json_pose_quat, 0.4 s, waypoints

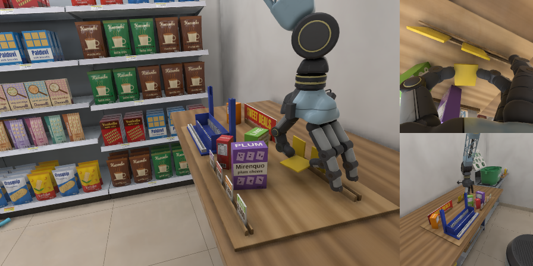R 740 -114 853, 0 0 -100, 3 -100 0, 44, tips 0 -36 158, 30 99 173, 0 31 160, -30 101 174. Camera 303 -426 1126, 44 83 -36, 87 -49 -7
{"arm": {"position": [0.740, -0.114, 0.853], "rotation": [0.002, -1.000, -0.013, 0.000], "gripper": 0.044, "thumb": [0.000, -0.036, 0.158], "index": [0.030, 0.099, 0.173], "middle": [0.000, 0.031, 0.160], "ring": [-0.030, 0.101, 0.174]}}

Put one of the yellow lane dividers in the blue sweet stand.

{"arm": {"position": [0.715, -0.109, 0.924], "rotation": [0.002, -0.975, 0.215, -0.050], "gripper": 0.029, "thumb": [0.000, -0.034, 0.158], "index": [0.030, 0.100, 0.173], "middle": [0.000, 0.028, 0.159], "ring": [-0.030, 0.100, 0.174]}}
